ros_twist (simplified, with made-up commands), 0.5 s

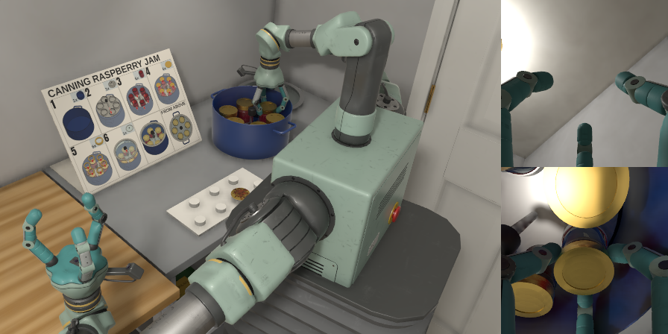R 495 -567 86, -1 -4 -100, -20 -98 4, 53, tips 0 -35 146, 29 18 146, -30 18 146. L 301 390 395, 0 0 100, 11 -99 0, 72, tips 0 43 147, 38 -22 147, -39 -22 147. Base. Camera -213 763 926, 40 -71 -58, -85 -53 6

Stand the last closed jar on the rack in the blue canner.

right_twist: {linear: {x: 0.000, y: 0.000, z: 0.000}, angular: {x: 0.00, y: 0.00, z: 0.00}}
right_gripper: {position: 0.058}
right_thumb: {thumb_x: 0.000, thumb_y: -0.015, thumb_z: 0.003}
right_index: {index_x: 0.016, index_y: 0.008, index_z: 0.004}
right_middle: {middle_x: -0.017, middle_y: 0.009, middle_z: 0.004}
left_twist: {linear: {x: 0.000, y: 0.000, z: 0.000}, angular: {x: 0.00, y: 0.00, z: 0.00}}
left_gripper: {position: 0.072}
left_thumb: {thumb_x: 0.000, thumb_y: 0.000, thumb_z: 0.000}
left_index: {index_x: 0.000, index_y: 0.000, index_z: 0.000}
left_middle: {middle_x: 0.000, middle_y: 0.000, middle_z: 0.000}
cmd_vel: {linear: {x: 0.000, y: 0.000}, angular: {z: 0.000}}
